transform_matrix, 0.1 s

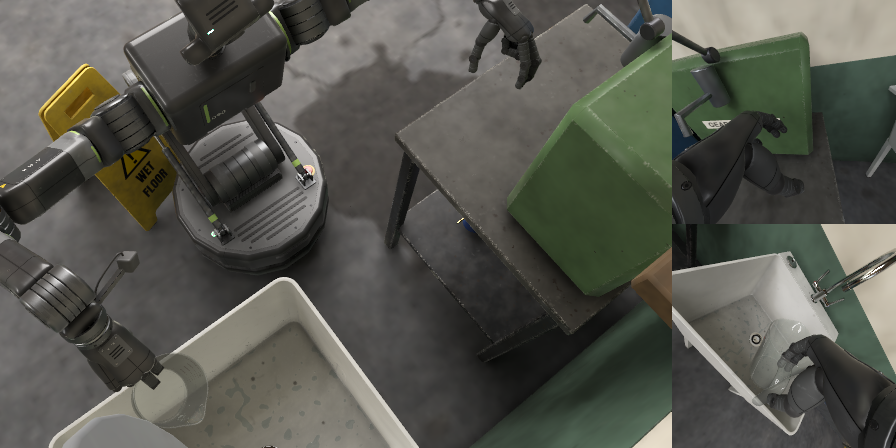R 519 -423 1026, -13 -19 -97, 96 21 -17, 41, tips 17 14 124, 23 71 125, 6 71 125, -10 43 56, -22 42 51. L 479 399 1078, 34 -37 -86, -90 -40 -19, 78, tips 15 0 124, 24 -93 125, 7 -93 125, -10 -40 66, -22 -39 59. Camera 811 -218 1978, -28 20 -94, 60 80 -1
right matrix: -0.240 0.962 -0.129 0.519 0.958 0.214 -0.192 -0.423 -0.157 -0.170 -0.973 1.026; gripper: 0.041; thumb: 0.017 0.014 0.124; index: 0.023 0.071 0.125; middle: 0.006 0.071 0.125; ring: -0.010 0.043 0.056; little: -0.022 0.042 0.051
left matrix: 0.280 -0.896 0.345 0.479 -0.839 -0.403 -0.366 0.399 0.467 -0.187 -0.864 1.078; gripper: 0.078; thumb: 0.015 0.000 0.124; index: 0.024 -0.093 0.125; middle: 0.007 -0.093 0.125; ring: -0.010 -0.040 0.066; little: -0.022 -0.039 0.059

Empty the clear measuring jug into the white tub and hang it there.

right matrix: -0.099 0.995 0.012 0.508 0.995 0.099 -0.002 -0.423 -0.004 0.011 -1.000 1.006; gripper: 0.027; thumb: 0.020 0.052 0.113; index: 0.022 0.051 0.120; middle: 0.006 0.054 0.119; ring: -0.010 0.044 0.055
left matrix: 0.281 -0.896 0.345 0.479 -0.838 -0.404 -0.366 0.399 0.468 -0.186 -0.864 1.078; gripper: 0.079; thumb: 0.015 0.000 0.125; middle: 0.006 -0.094 0.126; little: -0.021 -0.039 0.059
